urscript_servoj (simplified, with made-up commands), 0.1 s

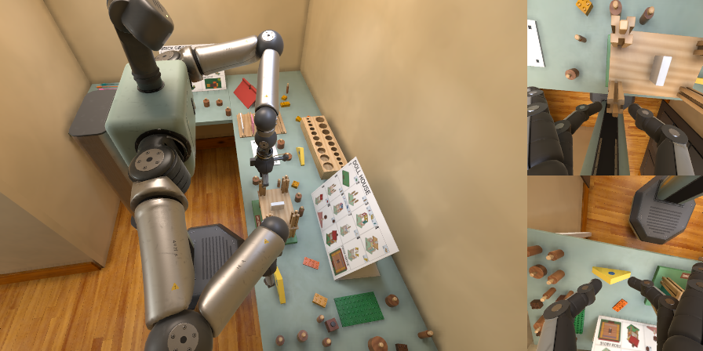R joints 99 86 -119 137 -76 -13 35, 299 -373 190, -1 0 -100, -26 97 1, 37, tips 0 -29 145, 23 102 129, 0 26 147, -23 101 131. L joints 103 6 -112 118 -66 4 -70, 359 -12 221, -2 1 -100, 0 -100 -1, 38, tips 0 28 144, 23 -100 131, 0 -27 146, -23 -98 133. Torso joints 843. Base. Camera 238 -640 1035, 12 62 -78, 99 -17 2
right: servoj([1.7353, 1.5013, -2.0685, 2.3965, -1.3339, -0.2295, 0.6062])
right: rq_move(180)
right: set_thumb([0.000, -0.029, 0.145])
right: set_index([0.023, 0.102, 0.129])
right: set_middle([0.000, 0.026, 0.147])
right: set_ring([-0.023, 0.101, 0.131])
left: servoj([1.7944, 0.0982, -1.9482, 2.0536, -1.1599, 0.0620, -1.2186])
left: rq_move(179)
left: set_thumb([0.000, 0.028, 0.144])
left: set_index([0.023, -0.100, 0.131])
left: set_middle([0.000, -0.027, 0.146])
left: set_ring([-0.023, -0.098, 0.133])
set_torso([0.843])
set_base([0.000, 0.000, 0.0000])

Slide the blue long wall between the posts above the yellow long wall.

right: set_thumb([0.000, -0.028, 0.145])
right: set_index([0.023, 0.103, 0.130])
right: set_ring([-0.023, 0.103, 0.128])
left: servoj([1.8326, 0.1118, -1.9104, 2.0808, -1.1792, 0.0959, -1.2000])
left: rq_move(178)
left: set_thumb([0.000, 0.029, 0.144])
left: set_index([0.023, -0.102, 0.130])
left: set_ring([-0.023, -0.103, 0.129])
set_base([0.000, 0.000, -0.0002])
